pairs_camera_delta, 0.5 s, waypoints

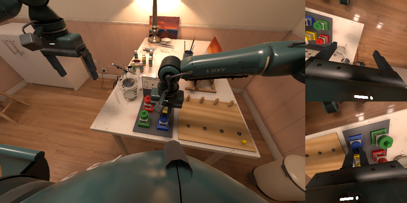R 51 51 472, 1 67 74, -98 -13 12, 18. L -252 -94 384, 0 67 74, -99 -12 11, 110. Base. Camera 492, 0 -67 -74

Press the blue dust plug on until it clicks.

R: position x=+0 y=-7 z=-8 rotation rx=+0.0 ry=+0.1 rz=+0.0 grip=+2 | L: position x=+0 y=+0 z=+0 | base forward=+0 left=+0 turn_left=+0.0
